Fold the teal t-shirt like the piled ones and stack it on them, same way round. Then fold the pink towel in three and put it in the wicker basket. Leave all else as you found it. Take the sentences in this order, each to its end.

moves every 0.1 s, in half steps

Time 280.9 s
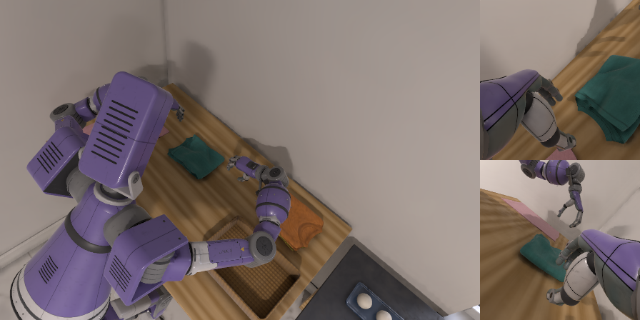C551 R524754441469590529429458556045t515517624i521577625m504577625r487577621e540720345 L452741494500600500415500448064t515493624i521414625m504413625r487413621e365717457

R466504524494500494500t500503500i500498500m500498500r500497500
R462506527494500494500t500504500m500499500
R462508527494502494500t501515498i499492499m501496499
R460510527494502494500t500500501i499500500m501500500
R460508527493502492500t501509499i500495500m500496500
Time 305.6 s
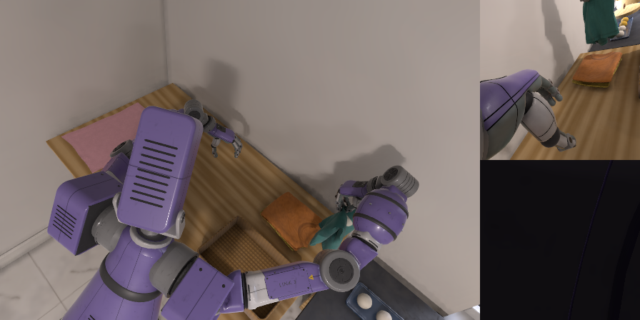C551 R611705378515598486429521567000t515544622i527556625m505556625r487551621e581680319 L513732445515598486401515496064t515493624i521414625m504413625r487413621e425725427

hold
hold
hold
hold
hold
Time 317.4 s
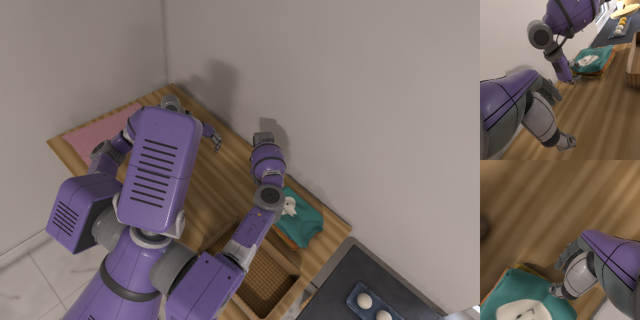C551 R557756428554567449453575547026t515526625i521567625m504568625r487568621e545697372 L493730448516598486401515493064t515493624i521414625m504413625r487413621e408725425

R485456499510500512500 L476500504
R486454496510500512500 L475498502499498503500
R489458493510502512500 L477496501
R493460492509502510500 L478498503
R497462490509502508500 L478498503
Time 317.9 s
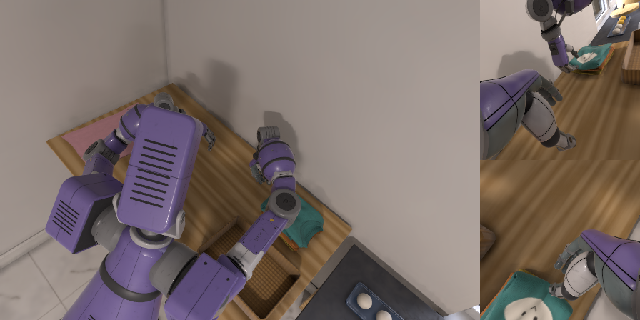C551 R554744426547576456446565554026t515526625i521567625m504568625r487568621e554692365 L486729448515598485401514492064t515493624i521414625m504413625r487413621e403724424

R500464485506504506500
R501464483506504506500e527478474 L496500499
R505466482508502504500
R508466479508502504500
R509464476506504506500
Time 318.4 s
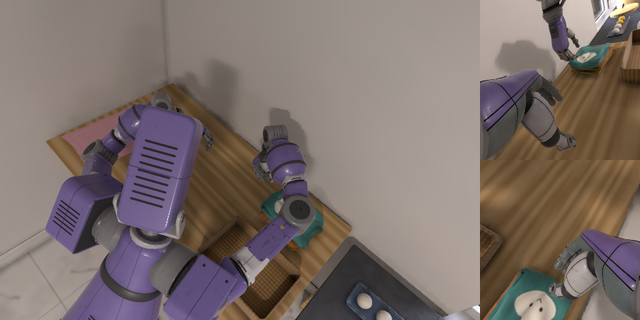C551 R555734421543581460445558560026t515526625i521567625m504568625r487568621e562687358 L485729448515598485401514492064t515493624i521414625m504413625r487413621e401725424

R512466473506504506500
R514466472506502506500
R517468469508502506500
R520468464508504506500
R520472464506504504500
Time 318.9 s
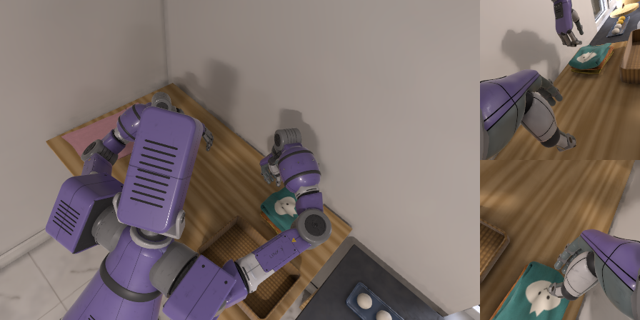C551 R559726413537586465444551565026t515526625i521567625m504568625r487568621e571685347 L485729448515598485401514492064t515493624i521414625m504413625r487413621e401725424

R514482479503502503500
hold
R500500500
hold
hold
hold
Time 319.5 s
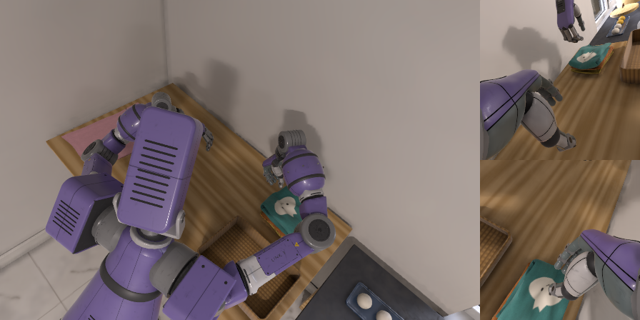C551 R560724411536587466444550566026t515526625i521567625m504568625r487568621e573684343 L485729448515598485401514492064t515493624i521414625m504413625r487413621e401725424

L501500502
hold
hold
hold
R504500501504506501500
R508502499507512502500t500498500i500502500m500502500r500502500
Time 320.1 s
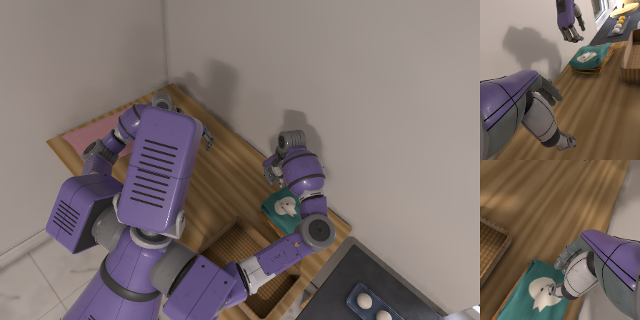C551 R560724411535587466445549568026t515526625i521567625m504568625r487568621e573684343 L485729449515598485401514492064t515493624i521414625m504413625r487413621e401724424

R510504499509516501500t500496500i500504500m500504500r500505500
R508506499509516501500t500498500i500502500m500502500r500502500
R508506499509516501500t500495500i500505500m500505500r500505500e510500480
R508506499511518501500t500498500i500502500m500502500r500501500e510500480
R510504499511520501500t500494500i500506500m500506500r500506500e510502480
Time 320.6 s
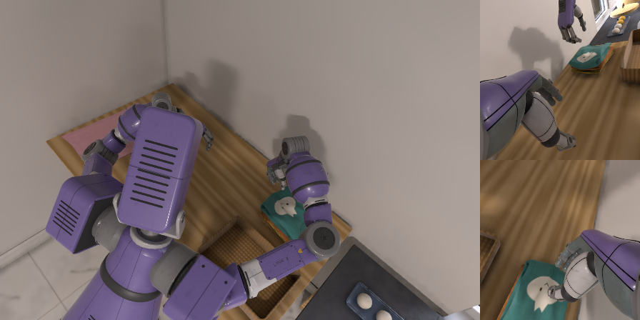C551 R563726411529590469456542580037t515521625i521573625m504573625r487573621e576685338 L485729449515598485401514492064t515493624i521414625m504413625r487413621e401725424

R510506499511520501500t500498500i500501500m500501500r500501500
R510510499511520503500t500493500i500506500m500506500r500506500
R510510499513520502500t500498500i500501500m500501500r500502500
R510510499513522502500t500494500i500506500m500506500r500507500
R511510501513524502500t500499500i500502500m500501500r500502500
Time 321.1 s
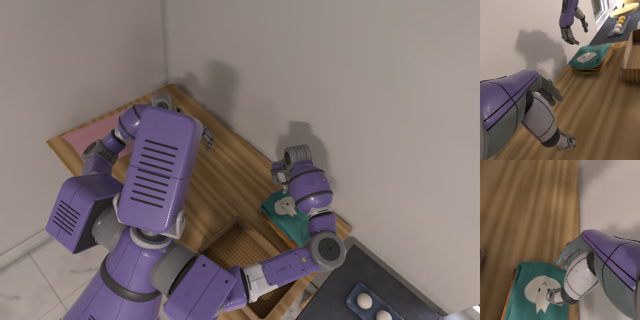C551 R565728411522594474472531591048t515515625i521578625m504578625r487579621e579687332 L485729448515598485401514492064t515493624i521414625m504413625r487413621e401725424

R511512501515526501500t500494500i500507500m500506500r501506500
R510512499515524501500t500498500i500501500m500501500r501501500
R508512499515524501500t500493500i500506500m500506500r500506500
R509514501515526501500t501498500i500502500m500502500r500502500
R508516504516528503500t501493500i500507500m500507500r500507500
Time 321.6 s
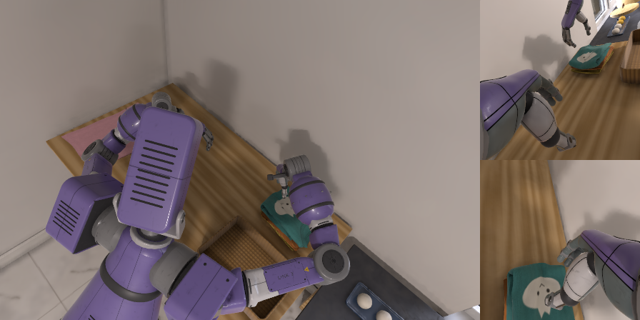C551 R567732412516597483495518598061t515509625i521585625m504585625r488586621e581691325 L485729448515598485401514492064t515493624i521414625m504413625r487413621e401725424

R508516504514528504500t500490500i500509500m500510500r500509500e505504482
R507518502512528505500
R507518502510528505500t500498500i500502500m501502500r500502500
R506520504508528506500t500496500i500504500m501504500r500504500
R506518504508528506500t500496500i500505500m500505500r500505500
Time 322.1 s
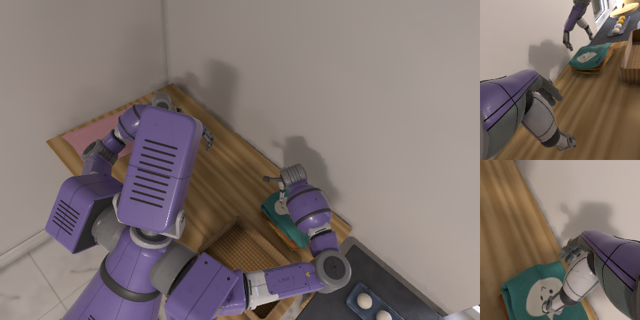C551 R569737413507599491522507597079t515500625i521594626m504594626r488594622e582693322 L485729448515598485401513492064t515493624i521414625m504413625r487413621e401724424

R506518504506526506500
R505520503506526506500t500496500i500503500m500504500r500504500
R505520503508524506500t500496500i500503500m500503500r500504500
R505520503508524504500
R505520503506522504500r500501500
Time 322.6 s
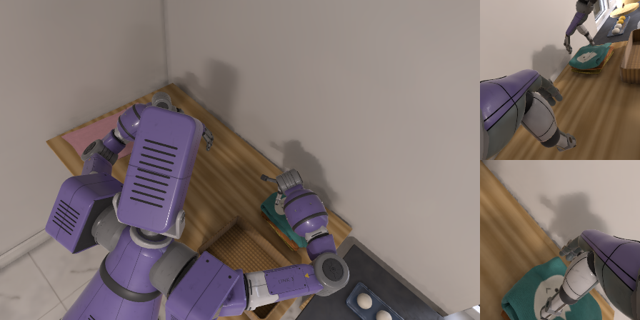C551 R570742414500600497545503589093t515493624i522601625m504601626r487602622e582697321 L485729448515598485401514492064t515493624i521414625m504413625r487413621e401724424

R503518503506520504500t500497500i500502500m500503500r500502500
R503518503506520504500i500503500r500503500
R503518501506520504500r500502500
R504518501506518504500t500497499i499502499m500503500r500503500
R503516503505518503500m500503500e499502504
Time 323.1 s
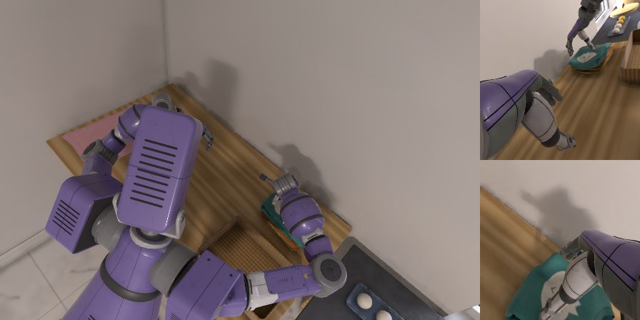C551 R571747415496600503560501580096t515489624i521603625m504604626r487605622e582700321 L485729449515598485401514492064t515493624i521414625m504413625r487413621e401724424

R503516501503518503500i500503499
R503516501503516503500
R503510501503508503500
hold
hold
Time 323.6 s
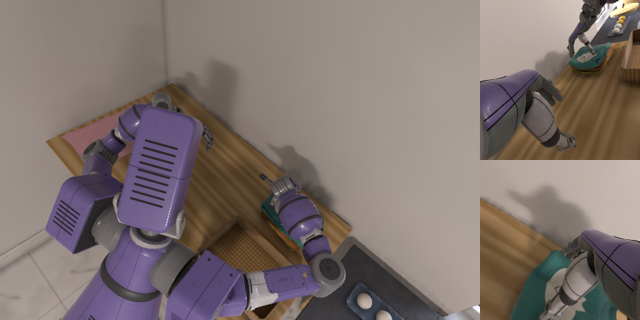C551 R572750415494600506569500573096t515487623i521605624m504606626r487607622e581701322 L485729448515598485401514492064t515493624i521414625m504413625r487413621e401724424

hold
R500504500
R500508500
R500510500500502500500
R498512501
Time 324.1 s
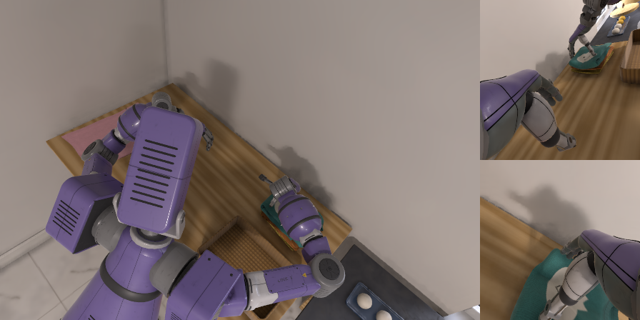C551 R572752415494600506569500572096t515487623i521605624m504606626r487607622e581702322 L485729448515598485401514492064t515493624i521414625m504413625r487413621e401724424

R498512501
R500510500
R501510497
R499512498
R500512500
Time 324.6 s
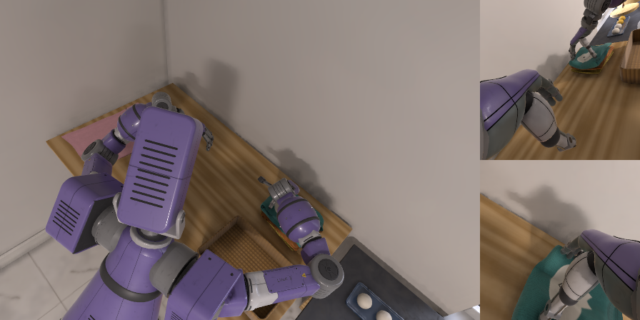C551 R571755415494600506569500572096t515487623i521605624m504606626r487607622e581703322 L485729448515598485401514492064t515493624i521414625m504413625r487413621e401724424

R500512500
R500510500
R500510500
R500512500
R500512500
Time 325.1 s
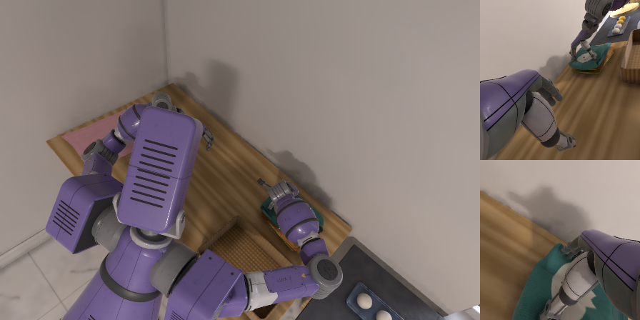C551 R572758415494600506569500572096t515487623i521605624m504606626r487607622e581704322 L485729448515598485401514492064t515493624i521414625m504413625r487413621e401724424

R500512500
R500512500
R500512500
R500510500
R500512500t501501500
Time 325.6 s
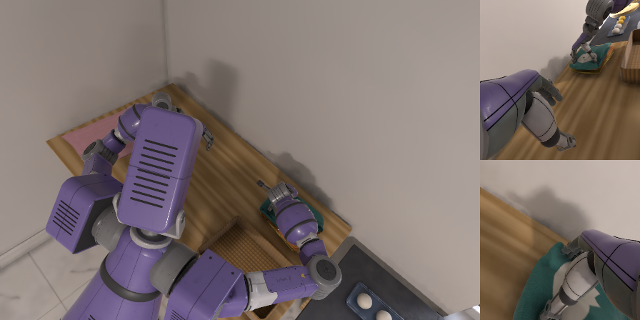C551 R572761415494600506569500572096t515487623i521606624m504606625r487607622e581706322 L485729448515598485401514492064t515493624i521414625m504413625r487413621e401724424

R499514498
R499514498
R500498500
hold
hold
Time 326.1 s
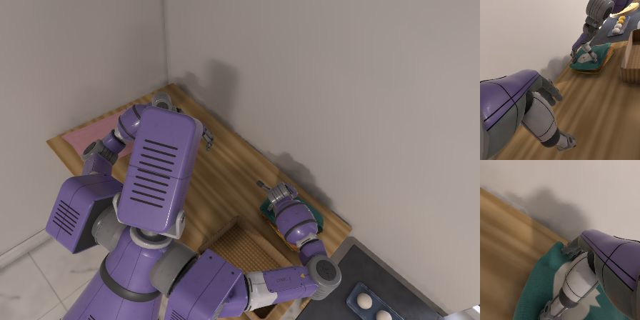C551 R572761415494600506569500572096t515488623i521606624m504607625r487607622e581706322 L485729449515598485401513492064t515493624i521414625m504413625r487413621e401725424

hold
Rt500501500
hold
Rt500501500
Rt500502500
hold
Rt500503501
Rm500499500
Rt501503501
Rt501502500
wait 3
Rt500501501
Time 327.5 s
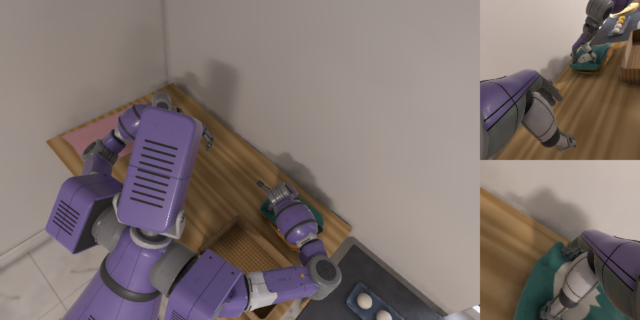C551 R572761415494600506569500572096t516492623i521606624m504606625r487607622e581706322 L485729448515598485401514492064t515493624i521414625m504413625r487413621e401724424

hold
hold
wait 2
Rt500500499
hold
hold
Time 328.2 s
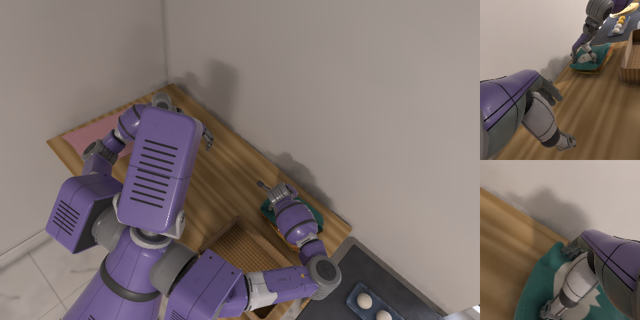C551 R572761415494600506569500572096t516492623i521606624m504606625r487607622e581706322 L485729448515598485401514492064t515493624i521414625m504413625r487413621e401724424

Rt500501501
hold
hold
Rt500500499
Rt500500499
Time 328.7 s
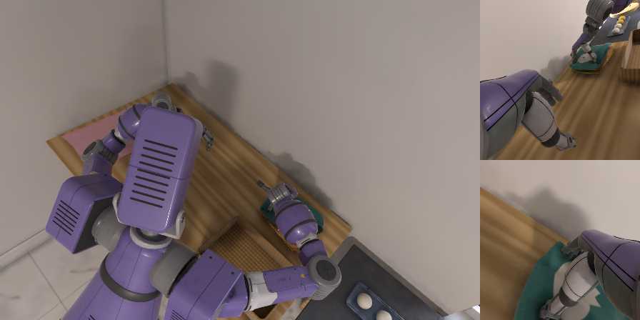C551 R572761415494600506569500572096t516492623i521606624m504606625r487607622e581706322 L485729448515598485401514492064t515493624i521414625m504413625r487413621e401724424

hold
Rt500501501
hold
hold
R498484501t501500500
R497468499
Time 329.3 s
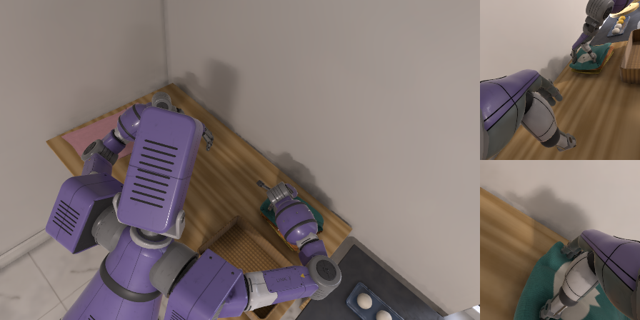C551 R571760415494600506569500572096t516492624i521606624m504606625r487607622e581706322 L485729448515598485401514492064t515493624i521414625m504413625r487413621e401725424

R499458498t500498500
R497456499t499496500
R497454497500504500500m500501500
R496456495499508498500t499502501i500497501m500497500r500497500
R493454490497512499500t500508502m500499500r500496500
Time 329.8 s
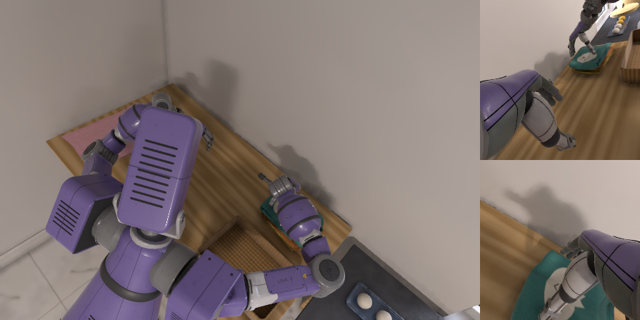C551 R571748414494600506571500570096t515489623i521605625m504606625r487606622e581702322 L485729449515598485401514492064t515493624i521414625m504413625r487413621e401724424

R487454485496518499500t500517504i500494502m500496501r500495500e501474508
R483456478495520497500t500503500i500497500m500496500e499472511
R478456471497520497500t500500499m500496500r500495500
R474460464497520497500m500496499r500495500
R470462457495520497500t500501499i500500499m500496500r500495500
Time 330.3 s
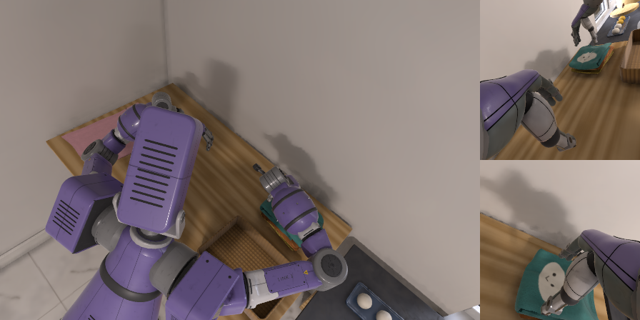C551 R566736407497600504583500556085t515498625i521596627m504600625r487598622e581696324 L485729449515598485401513492064t515493624i521414625m504413625r487413621e401724424

R469466455496520499500t500503499i500498498m500495500r500496500
R469472455496518499500t500502500i500503499m500499500r500499500e499482504
R469476455495516497500t500515501i500499500m500495500r500499500e501474502
R469480455495514497500t500503500i500502499r500496500e500464500
R470484459496514499500t500501500i500495499m500495500r500495500e497462503
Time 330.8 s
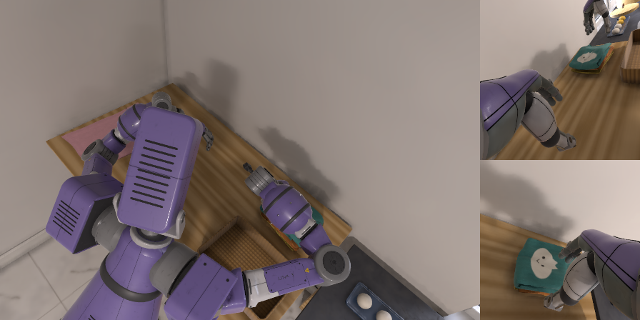C551 R557728395500600502591499542071t515508625i521594627m504593625r487594622e581689325 L485729449515598485401514492064t515493624i521414625m504413625r487413621e401725424

R475488462496512499500t500501500i500502499m500498500r500497500e498468501
R484492478498506501500t501516499i500496501m500495500r500498500e498478501
R496500493t500499500i500498500m500498500r500499500
Ri500499499
Ri500501499m500501500
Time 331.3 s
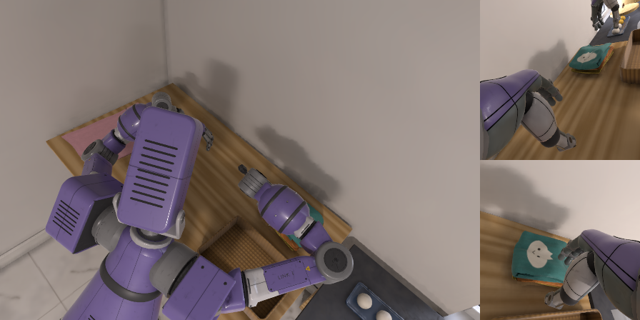C551 R554727390500600500593500537067t515508625i521591626m504589625r488590622e581685324 L485729448515598485401513492064t515493624i521414625m504413625r487413621e401724424

Ri500498499
R498500501t500508500i500497501m500498500 L500502500
R498502501t500499500i500499500m500501500e499494503 Le499496496
Ri500499500m500501500e500490500 Le496490493
Rm500501500e499488498 Le495486491
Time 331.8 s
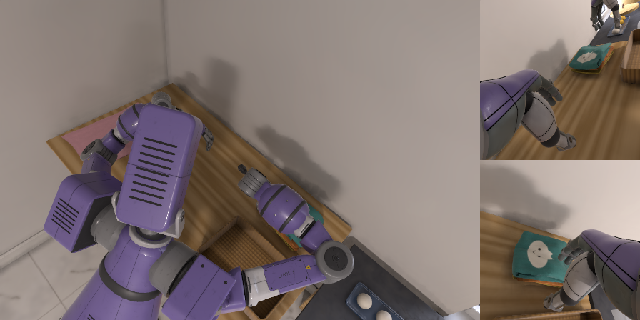C551 R554727390500600500593500537069t515505625i521589626m504589625r488590622e580683324 L485729449515598485401514492064t515493624i521414625m504413625r487413621e401723423

Re499486498 Le495486491
R500502500e499482496 L500502500e494482489
Re497480497 Le494478487
Re497478497 L500502500e493474485
Re497476497 Le493474485
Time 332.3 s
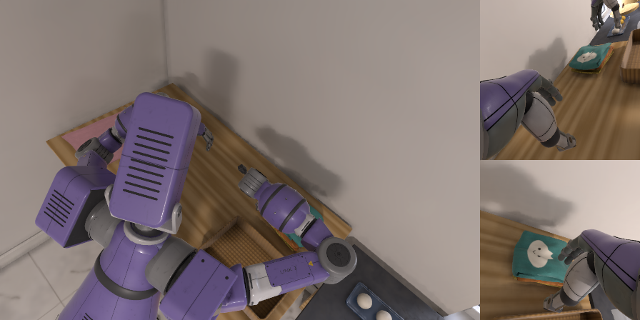C551 R554727390500600500593500537070t515504625i521589626m504589625r488590622e580678324 L485729449515598485401514492064t515493624i521414625m504413625r487413621e399718420

R500502500e495474497 Le495474485
Re495476497 Le497474484
Re494474496 Le497470484
Re492472496 Le497468484
Re492470496 Le499468484
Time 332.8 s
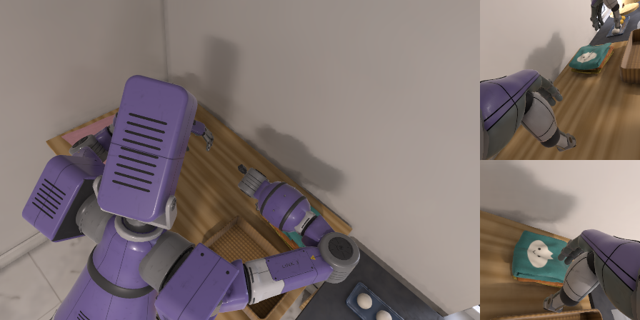C551 R554727390500600500593500537070t515504625i521589626m504589625r488590622e578671323 L485729449515598485401513492064t515493624i521414625m504413625r487413621e398710416

R500500500e492474496 L500500500e500472485
Re493478498 Le501478489
R499498498e493482498 Le501482491
R500496500e495486497 L500498500e502484493
Re496490499 L500496500e501488496
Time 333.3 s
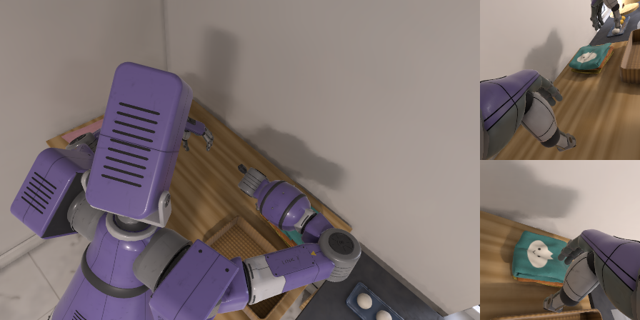C551 R554727390500600500593500537070t515504625i521589626m504589625r488590622e576665322 L485729448515598485401513492064t515493624i521414625m504413625r487413621e399704412

hold
hold
hold
hold
hold
hold
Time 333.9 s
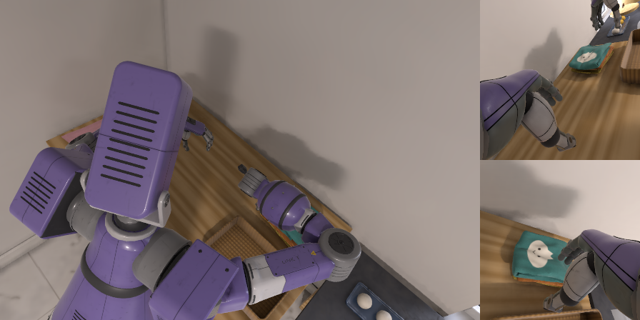C551 R554727390500600500593500537070t515504625i521589626m504589625r488590622e576665322 L485729448514598485401513492064t515493624i521414625m504413625r487413621e399703412

L501500502500498500500
L505506509503494501500e510506497
L511512520504486505500e520514496
L515516529505478509500e530520495
L517522539506472511500e537526492
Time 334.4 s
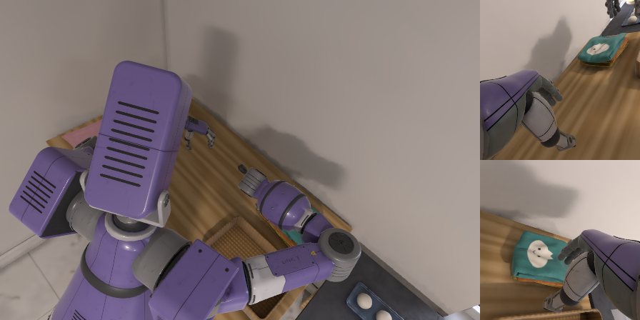C551 R554727390500600500593500537070t515504625i521589626m504589625r488590622e576665322 L488732454512599490402509480064t515493624i521414625m504413625r487413621e403706411

L518524544507464510500e543530490
L517528547507458510500e548532485
L513528548505454509500e553532481
L509528548505452509500e556532478
L505532541505452509500e553532475
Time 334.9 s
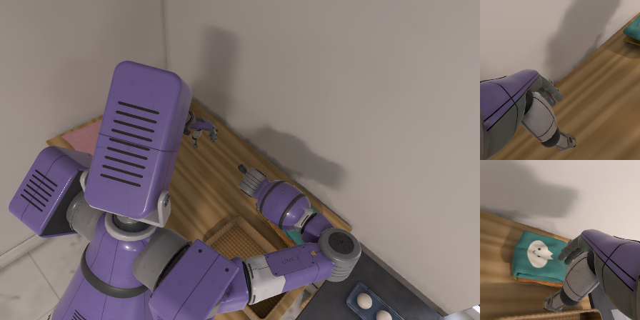C551 R554727390500600500593500537070t515504625i521589626m504589625r488590622e576665322 L491740467505600497418502443064t515493624i521414625m504413625r487413621e416714407

L501528535505454509500e549526476
L498526528504456507500e545522477
L496522520502464506500e537518478
L496516514502474506500e528514483
L496510508503482503500e519508488
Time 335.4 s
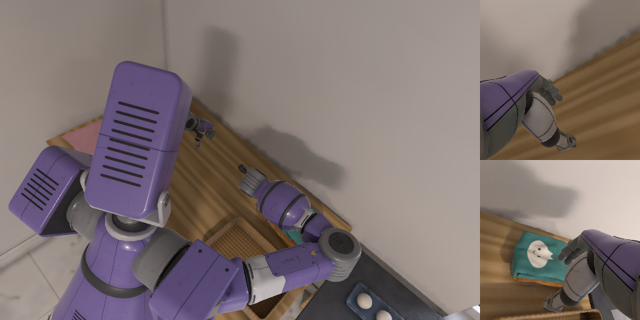C551 R554727390500600500593500537070t515504625i521589626m504589625r488590622e576665322 L490746473500600499441500419064t515493624i521414625m504413625r487413621e427720402

L499506503e508504493
hold
hold
hold
hold
R497498509502498499500
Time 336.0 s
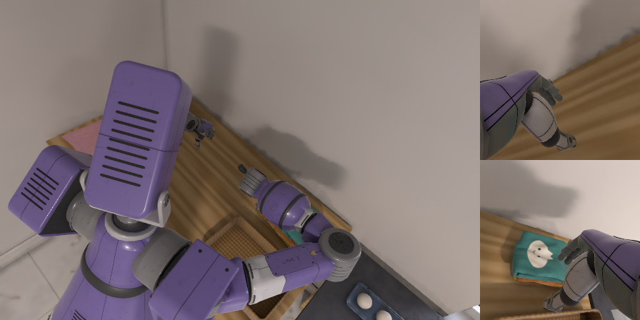C551 R554727390500600500593500537070t515504625i521589626m504589625r488590622e576665322 L490746473500600500442500418064t515493624i521414625m504413625r487413621e428720401

R487496531503490497500e493516519
R475496559505480496500e486530534
R462494586507470496500e477542547
R448488605511464494500e468554557
R438488614513462496500e457570562
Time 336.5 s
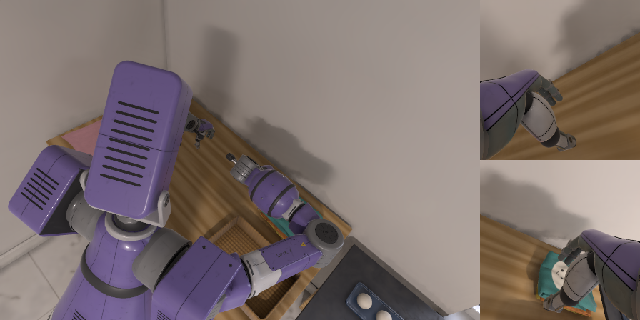C551 R544725411503600507581494558070t515504625i521589626m504589625r488590622e571673332 L490746473500600500442500418064t515493624i521414625m504413625r487413621e428720401

R433488618515462495500e444584562
R433494612515466495500e430594558
R442502601511472496500e419598549
R455516584505478496500e409598538
R468536563499484498500e404596527
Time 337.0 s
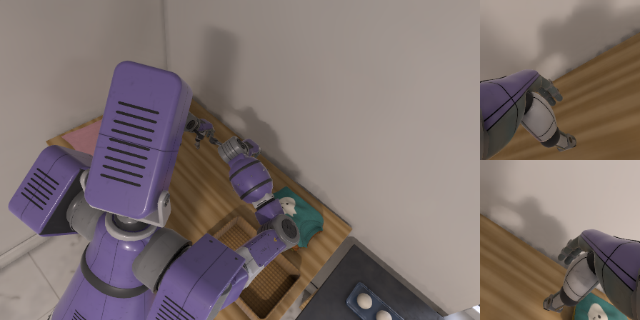C551 R529726439502599514562487577070t515504625i521589626m504589625r488590622e551697347 L490746473500600500442500418064t515493624i521414625m504413625r487413621e428721401

R479554540494490500500e406586513
R488568521489494499500e411572503
R490572507487494500500e420558498
R491570497486496502500e431546495
R491558492488496502500e448532494
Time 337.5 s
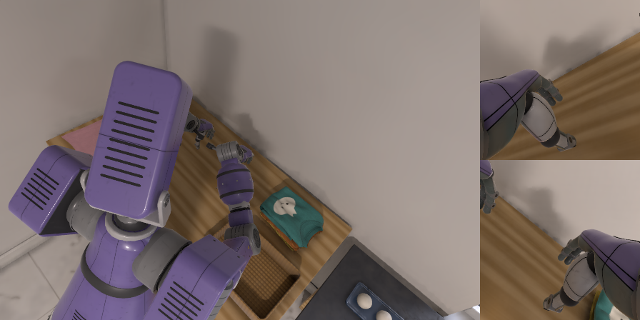C551 R525744441500600502558498582070t515504625i521589626m504589625r488590622e529715349 L490746473500600500442500418064t515493624i521414625m504413625r487413621e428721401

R494534494494498500500e469516495
R497516497497500499500e487508498
hold
hold
R500498500500500500500
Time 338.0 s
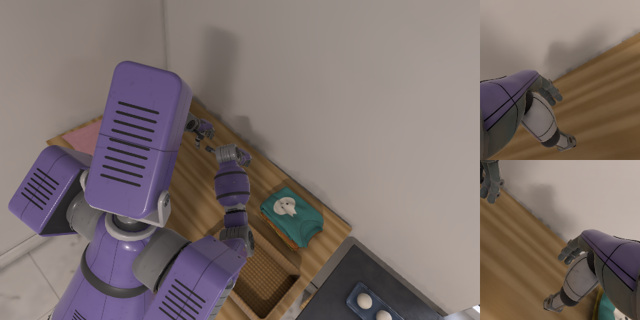C551 R525747441500600500557500582070t515504625i521589626m504589625r488590622e525718348 L490746473500600500442500418064t515493624i521414625m504413625r487413621e428720401

hold
B500501500
B500504500
B500507500
B500510500
B500512500
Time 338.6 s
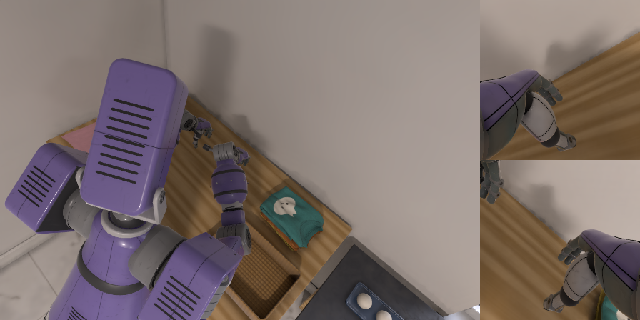C551 R522747443500600500557500582070t515504625i521589626m504589625r488590622e522718350 L487746475500600500442500418064t515493624i521414625m504413625r487413621e426720402

B500515500
B500518500
B500520500
B500522500
R500500500 B500525500
